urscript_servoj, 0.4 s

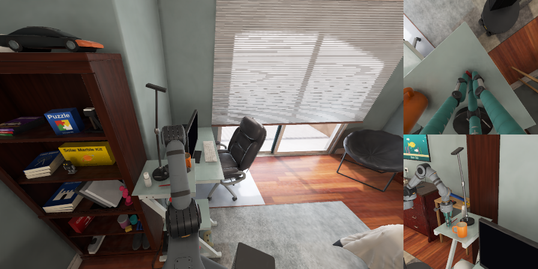R joints 62 -8 39 103 -12 45 -96, 355 -447 17, 0 0 -100, -50 86 0, 13. Torso joints 940. Base. Camera -25 85 753, 33 -80 -50, -93 -38 0
servoj([1.0868, -0.1397, 0.6760, 1.7960, -0.2016, 0.7769, -1.6769])
rq_move(229)
set_torso([0.940])
set_base([0.000, 0.000, 0.0000])

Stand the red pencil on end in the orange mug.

servoj([1.0873, -0.1388, 0.6364, 1.7766, -0.2221, 0.8483, -1.6984])
rq_move(238)
